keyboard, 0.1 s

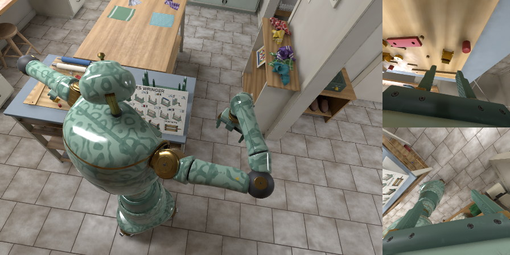R 243 808 502, 1 100 0, 80 0 -60, 110. L -803 1143 935, -58 80 17, -27 0 -96, 45. Base. Camera 1219, 7 84 54, 100 -9 0

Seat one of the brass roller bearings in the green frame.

L> f1 w1
